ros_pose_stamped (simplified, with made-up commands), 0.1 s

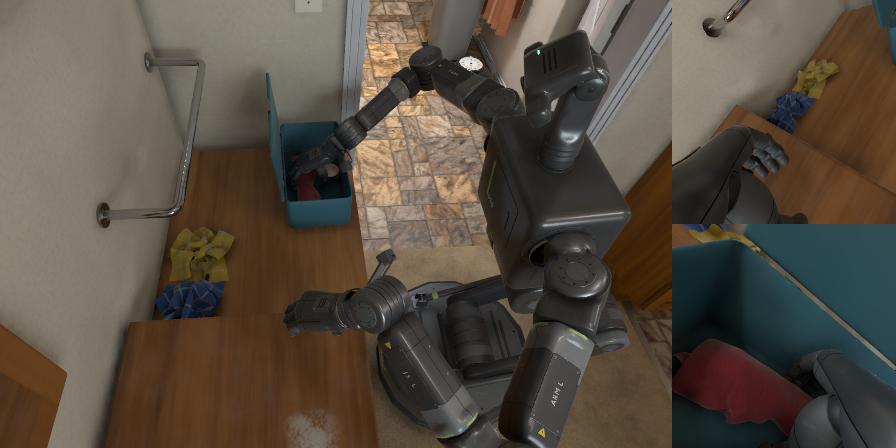R 506 -325 24, 8 0 -100, 100 4 8, 66, tips 15 7 124, 21 88 125, 4 87 125, -13 87 121, -28 90 109. L 488 213 223, 0 0 -100, -90 43 0, 55, tips 15 -12 124, 21 -82 125, 4 -82 125, -12 -82 121, -27 -84 109. Base. Camera 502 571 1021, -6 -60 -80, -100 5 3
right_pose: {position: {x: 0.5057, y: -0.3245, z: 0.0243}, orientation: {x: 0.692, y: 0.721, z: 0.027, w: 0.026}}
right_gripper: {position: 0.0658}
right_thumb: {thumb_x: 0.0152, thumb_y: 0.0066, thumb_z: 0.1244}
right_index: {index_x: 0.0207, index_y: 0.0876, index_z: 0.1252}
right_middle: {middle_x: 0.0041, middle_y: 0.0874, middle_z: 0.1255}
right_ring: {ring_x: -0.0126, ring_y: 0.0874, ring_z: 0.1213}
right_little: {little_x: -0.0280, little_y: 0.0898, little_z: 0.1090}
left_pose: {position: {x: 0.4883, y: 0.2126, z: 0.2235}, orientation: {x: -0.535, y: 0.845, z: -0.001, w: 0.001}}
left_gripper: {position: 0.0549}
left_thumb: {thumb_x: 0.0147, thumb_y: -0.0118, thumb_z: 0.1244}
left_index: {index_x: 0.0209, index_y: -0.0817, index_z: 0.1251}
left_middle: {middle_x: 0.0037, middle_y: -0.0816, middle_z: 0.1252}
left_ring: {ring_x: -0.0125, ring_y: -0.0821, ring_z: 0.1214}
left_little: {little_x: -0.0274, little_y: -0.0842, little_z: 0.1092}
base: {forward: 0.0000, left: 0.0000, turn_left: 0.000}

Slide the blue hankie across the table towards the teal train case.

right_pose: {position: {x: 0.5051, y: -0.3245, z: 0.0321}, orientation: {x: 0.692, y: 0.721, z: 0.027, w: 0.026}}
right_gripper: {position: 0.0661}
right_thumb: {thumb_x: 0.0153, thumb_y: 0.0064, thumb_z: 0.1243}
right_index: {index_x: 0.0206, index_y: 0.0878, index_z: 0.1251}
right_middle: {middle_x: 0.0041, middle_y: 0.0875, middle_z: 0.1251}
right_ring: {ring_x: -0.0126, ring_y: 0.0875, ring_z: 0.1213}
right_little: {little_x: -0.0279, little_y: 0.0891, little_z: 0.1091}
left_gripper: {position: 0.0547}
left_thumb: {thumb_x: 0.0147, thumb_y: -0.0120, thumb_z: 0.1243}
left_index: {index_x: 0.0209, index_y: -0.0823, index_z: 0.1251}
left_ring: {ring_x: -0.0125, ring_y: -0.0822, ring_z: 0.1214}
left_little: {little_x: -0.0275, little_y: -0.0843, little_z: 0.1092}
base: {forward: 0.0001, left: -0.0002, turn_left: 0.000}
